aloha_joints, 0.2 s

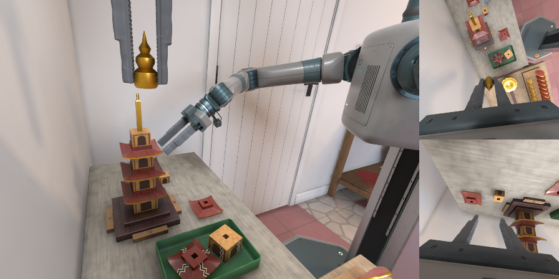R joints 78 16 -94 100 35 -53 60, 696 132 120, 58 50 -64, -66 75 0, 63. L joints -30 123 38 94 118 -91 141, 542 486 377, 0 1 -100, -88 -47 0, 26. Torso joints 619. Base. Camera 404 718 396, 22 -91 -35, -96 -26 6
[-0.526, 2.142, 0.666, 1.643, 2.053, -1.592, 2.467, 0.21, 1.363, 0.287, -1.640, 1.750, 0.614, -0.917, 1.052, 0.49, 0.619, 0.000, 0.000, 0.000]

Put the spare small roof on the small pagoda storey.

[-0.528, 2.141, 0.665, 1.645, 2.051, -1.590, 2.467, 0.00, 1.356, 0.321, -1.668, 1.614, 0.667, -0.769, 0.955, 0.48, 0.620, 0.000, 0.000, 0.000]
